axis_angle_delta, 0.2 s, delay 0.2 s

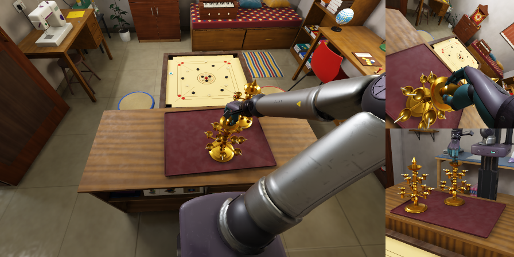R 487 -77 1092, 0 0 -100, 97 23 -1, 21, tips 16 29 124, 24 64 125, 6 65 124, -10 43 56, -22 42 51. Base. Head -6 54. Camera 14 145 1717, 58 -6 -81, -10 -100 0

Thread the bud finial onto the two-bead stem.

position: 0.0 0.0 -0.1; rotation: 0.04 0.04 1.00 1.1; gripper: 2.8; thumb: 0.0 -0.5 0.0; index: 0.0 0.5 0.0; middle: 0.0 0.4 0.1; ring: 0.0 -0.1 0.0; little: 0.1 0.0 0.0
base: 0.0 0.0 0.0
head: 0.0 -0.1
